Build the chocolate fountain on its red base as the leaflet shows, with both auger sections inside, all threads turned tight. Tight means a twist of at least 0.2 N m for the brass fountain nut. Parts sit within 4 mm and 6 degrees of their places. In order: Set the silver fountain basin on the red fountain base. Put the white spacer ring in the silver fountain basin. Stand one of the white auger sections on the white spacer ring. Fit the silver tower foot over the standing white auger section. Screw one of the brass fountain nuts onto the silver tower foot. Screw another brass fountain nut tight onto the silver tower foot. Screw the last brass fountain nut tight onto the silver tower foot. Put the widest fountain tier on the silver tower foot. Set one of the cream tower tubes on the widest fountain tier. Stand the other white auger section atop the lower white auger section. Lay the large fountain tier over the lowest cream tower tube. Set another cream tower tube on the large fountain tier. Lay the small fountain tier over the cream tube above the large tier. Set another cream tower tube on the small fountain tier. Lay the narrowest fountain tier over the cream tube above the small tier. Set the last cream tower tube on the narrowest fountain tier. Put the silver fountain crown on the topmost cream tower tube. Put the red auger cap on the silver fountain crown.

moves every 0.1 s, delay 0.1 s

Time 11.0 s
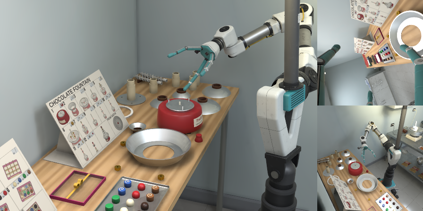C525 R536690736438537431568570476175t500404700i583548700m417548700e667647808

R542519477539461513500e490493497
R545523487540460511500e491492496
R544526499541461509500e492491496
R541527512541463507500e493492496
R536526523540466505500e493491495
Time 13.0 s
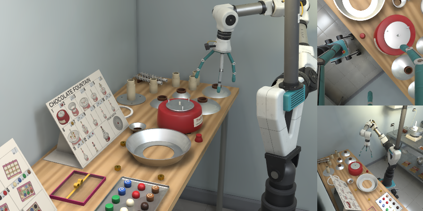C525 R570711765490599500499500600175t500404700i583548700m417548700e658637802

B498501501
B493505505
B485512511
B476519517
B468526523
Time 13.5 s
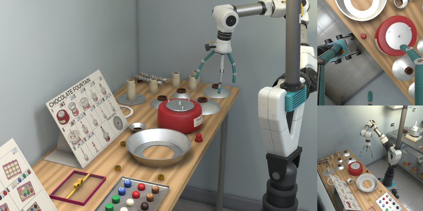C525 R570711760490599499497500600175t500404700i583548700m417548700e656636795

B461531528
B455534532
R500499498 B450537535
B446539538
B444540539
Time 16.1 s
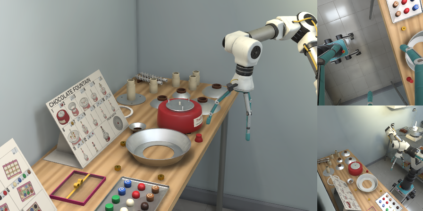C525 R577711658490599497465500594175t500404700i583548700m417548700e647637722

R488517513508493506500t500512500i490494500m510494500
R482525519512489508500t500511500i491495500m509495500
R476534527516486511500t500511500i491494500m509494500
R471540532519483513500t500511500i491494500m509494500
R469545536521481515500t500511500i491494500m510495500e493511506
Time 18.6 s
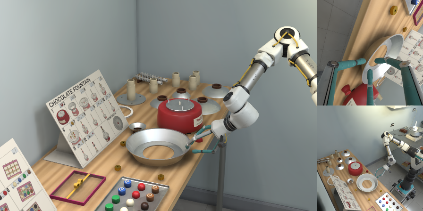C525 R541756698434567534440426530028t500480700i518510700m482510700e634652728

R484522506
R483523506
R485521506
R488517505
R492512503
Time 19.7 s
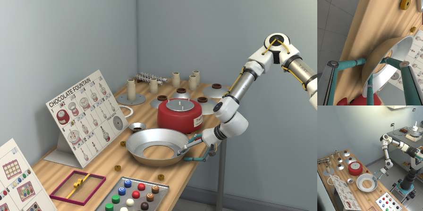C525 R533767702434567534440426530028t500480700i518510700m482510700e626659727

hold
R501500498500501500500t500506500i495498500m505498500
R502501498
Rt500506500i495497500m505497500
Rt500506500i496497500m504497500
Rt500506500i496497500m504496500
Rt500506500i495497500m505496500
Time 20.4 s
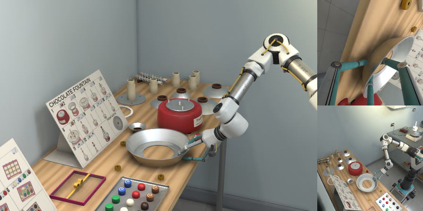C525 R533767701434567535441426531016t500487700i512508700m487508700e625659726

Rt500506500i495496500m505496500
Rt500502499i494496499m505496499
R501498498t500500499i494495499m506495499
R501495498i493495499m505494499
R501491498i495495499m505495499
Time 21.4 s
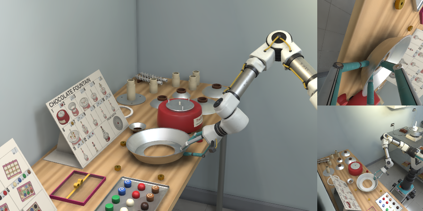C525 R533762701435568534440426531000t500492698i503503699m497503699e628655726

R502440513501507502500t500534484m539476474e529478500
R503438520502510502500
R504438526502513502500
R506442533502516502500
R506449538502519503500
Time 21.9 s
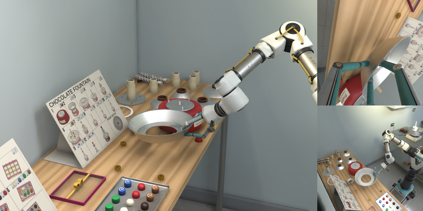C525 R534741708438567540443426536000t500492698i503503699m497503699e639646726

R506458543503521503500
R507468546503523503500e504495498
R507479548504524503500
R507488550504524503500
R507496551504524503500
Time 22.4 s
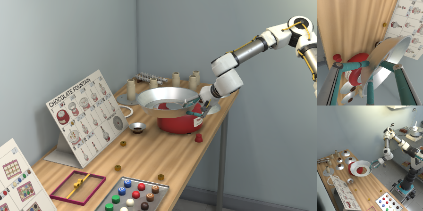C525 R537726726450565557457424549000t500492698i503503699m497503699e644641725

R507501551504524503500
R506505547503522502500e483513502
R506508542503520502500e485522508
R504509532503516502500e487523509
R504507524503512502500
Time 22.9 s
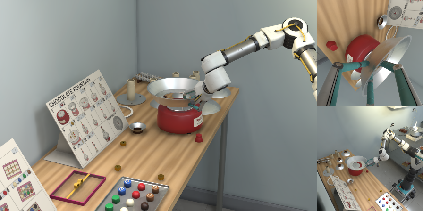C525 R541727748470563572475422558000t500492698i503503699m497503699e638646725

R503503513
hold
R501498500503501501500
R501498499
R501498498503500501500
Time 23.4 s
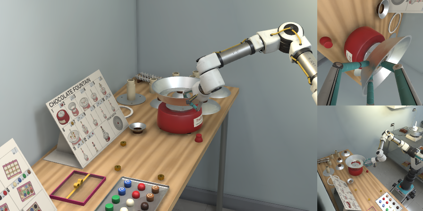C525 R542729753476562575481422559000t500492698i503503699m497503699e636648726

hold
R501497498
hold
R500498500
R499500501502500500500
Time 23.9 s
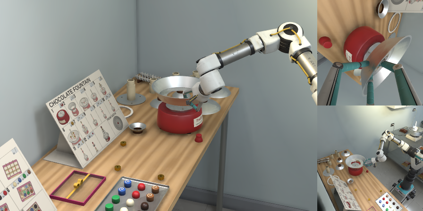C525 R542729753476561575481421558000t500492698i503503699m497503699e636647726

R498505503
R497511505502500499500
R497519504
R498524503
R500524501i460474472
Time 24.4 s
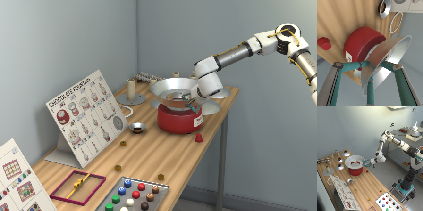C525 R540734755476561575480421558000t500492698i503503699m497503699e634649726

R500520500
R501515499
R501511498e496511504
R501508498e498509504
R501505498e498507503
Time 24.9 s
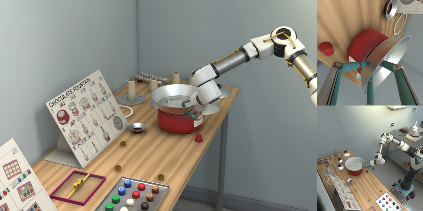C525 R540742755476561575480421558000t500492698i503503699m497503699e631652726

hold
hold
R501498498
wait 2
R501498499500500500500t500518493i479486488m520487489
Rt500499500i500500501m500500501
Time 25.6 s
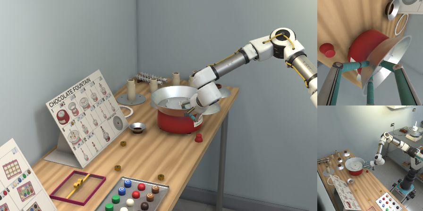C525 R540743755476561575480421558000t500492698i503503699m497503699e631653727

Ri501500500m499500500
Rt500499500i501501500m499501500
Rt500499499i501500499m499500499
Rt500499499i501501499m498501499
Rt500491500i510505499m490505499
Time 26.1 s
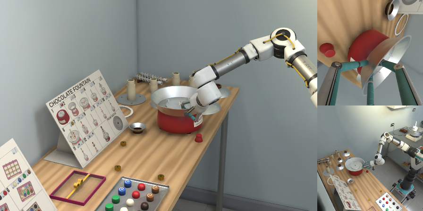C525 R540743755476562575480421558005t500489699i506505700m494505699e631653727

Rt500488501i512506500m485507500
Rt500491501
Rt500499501m496502501
Ri501500500
Rm502499500
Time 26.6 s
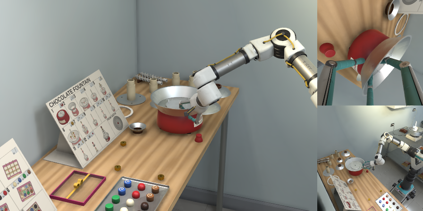C525 R540743756476561575480421558031t500478699i518511700m480511699e631653727

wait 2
R502494496
R503489492
R504479486
R506471480
R507466476
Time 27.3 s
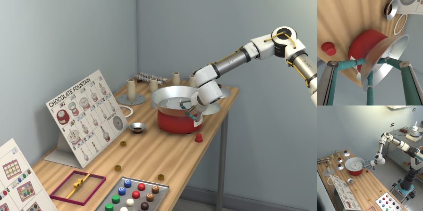C525 R541740753476561575480421558029t500479700i518510700m482511699e631652726

R508465476
R507470479
R505476484
R503485489
R502491494
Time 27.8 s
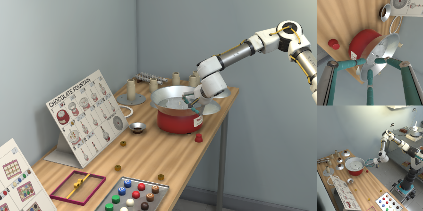C525 R543729746476561575480421558029t500479700i518510700m482511699e634645724

hold
hold
hold
R504494497498500499500t500497500i503501500m498501500e506504505
R509490495496500499500t500491500i507504500m493504500
R517481492492500498500t500487500i512507500m488507500
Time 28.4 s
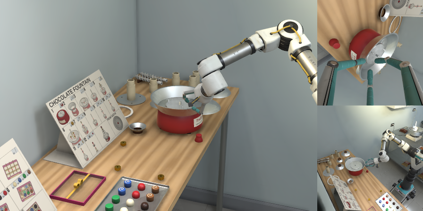C525 R544727745477562575480421558030t500479700i518511700m482511699e635644723

R525474489488500496500t500484500i514508500m485508500
R534466486483500495500t500484500i515509500m485509500
R540460483480500494500t500483500i515509500m485509500e549504515
R543456481478500493500t500483500i515509500m485509500e550506515
R544454480477500493500t500483500i515509500m485509500e546508513
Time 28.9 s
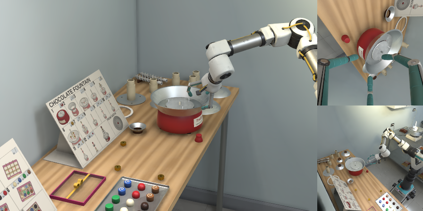C525 R553719741480574564476433570078t500454700i539523700m461523699e648644728

R545454481477500493500t500483500i515509500m485509500e541509511
R545454481477500493500t500483500i515509500m485509500e536510509
R546455481477500492500t500483500i515509500m485508500
R545455481476500492500t500484500i515509500m485508500
R545456481476500492500t500484500i515508500m485508500
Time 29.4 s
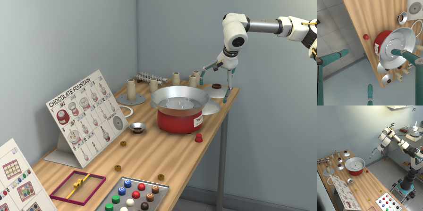C525 R571703732487591539471459587135t500425700i564537700m436537700e664646732

R545456481477500492500t500486500i513507500m487508500e524495497
R542459482479500493500e524488492
R537464484481500494500m497502500e523483489
R529471487485500495500i501500500e518487491
R521479491489500496500e512491494
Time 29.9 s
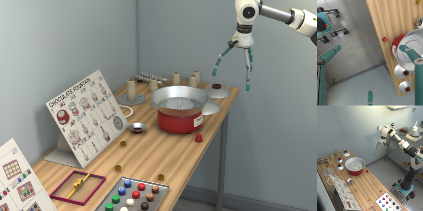C525 R588688724496599510468489594175t500406700i582547700m418547700e674644730

R512487494
hold
hold
hold
hold
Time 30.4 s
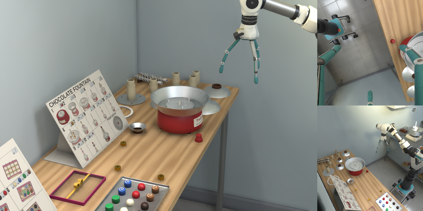C525 R594683722500600501468499595175t500406700i582547700m418547700e677641728

B502499501
B508496502
B517492504
B526487506
B535482509
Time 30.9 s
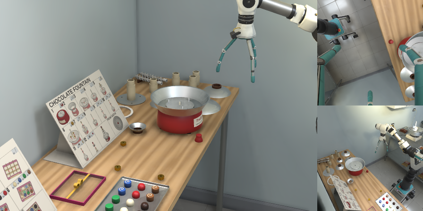C525 R589682724500600501467499595175t500406700i582547700m418547700e673641731

B542478511
B549475512
R501499499 B554473513
B559471515
B562470516
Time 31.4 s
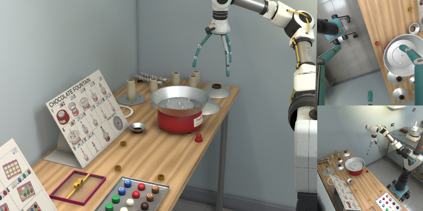C525 R561683743500600500463500593175t500406700i582547700m418547700e644642755

R500498497500500500500 B564469516
B564469516
B562470515
B559471515
R502498497 B556472514
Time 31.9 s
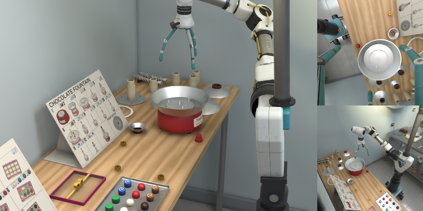C525 R526683763500600500458500591175t500406700i582547700m418547700e608641779

B551475513
B544478511
B536482509
B529485507
B520490505
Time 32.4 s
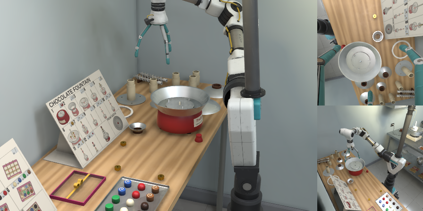C525 R504683774500600500454500589175t500406700i582547700m418547700e587641792

B511495503
hold
hold
hold
hold
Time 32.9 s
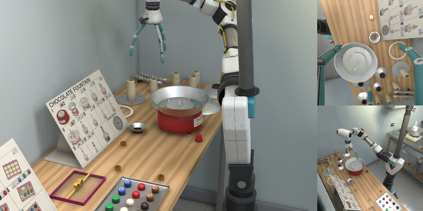C525 R500682775500600501454499589175t500406700i582547700m418547700e581641795

hold
hold
hold
hold
hold
R500501501500503500500
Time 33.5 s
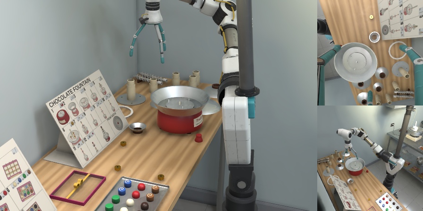C525 R500683776500600500454500589175t500406700i582547700m418547700e581641796

R500505505500506500500e504501501
R498511512500512500500e506500500
R497516518500518500500e506502502
R495522524500524500500
R493526529500529500500
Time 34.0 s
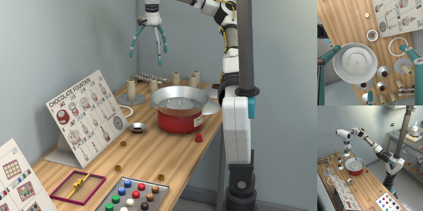C525 R499686780500600500466500594175t500406700i582547700m418547700e582641795

R492529531500531500500
R491530531501533500500
R490531530501533501500
R488531529501533501500
R487531528501533501500
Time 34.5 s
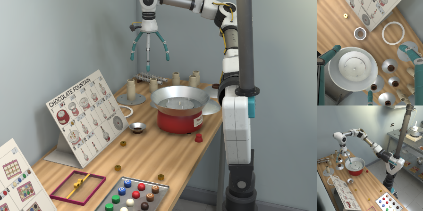C525 R495698792500600500507500600175t500406700i582547700m418547700e582644798

R486531526500533500500
R484530525500534500500
R483530523501533500500
R481530522501533501500
R480531520501533501500
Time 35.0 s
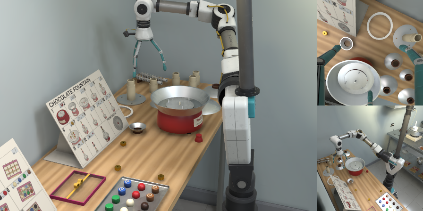C525 R489711802501600500550500587175t500406700i582547700m418547700e578646798

R479531519501533501500
R478531519500534501500
R477531517500533501500
R475532516500533501500
R474533515501533501500
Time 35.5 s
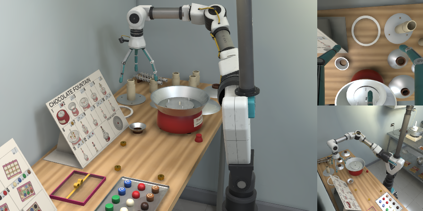C525 R480723810500600499582500557175t500406700i582547700m418547700e570647798

R472534513501533500500
R471536511501533500500e463514496
R469537508500533501500e462520498
R467538507500534501500e461523497
R467538506501533501500e460523495
